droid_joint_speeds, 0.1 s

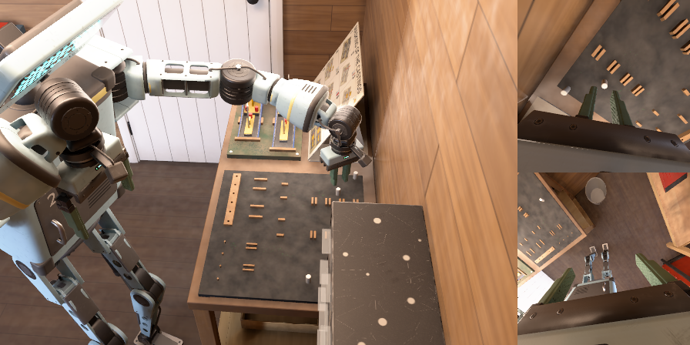R joints 138 33 -84 89 -58 114 -115, 396 -171 491, 0 0 -100, 0 -100 0, 110. L joints 94 37 -95 38 -86 79 -38, 605 452 76, 0 0 -100, -63 -78 0, 26. Torso joints 498. Base. Camera 919 -540 1124, -36 61 -70, 88 47 -5

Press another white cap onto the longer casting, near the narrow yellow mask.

[0.00, 0.00, 0.00, -0.01, 0.00, 0.00, -0.01, 0.00, -0.04, -0.05, 0.01, -0.09, 0.01, -0.03, -0.04, 0.77, 0.000, 0.000, 0.000, 0.00]
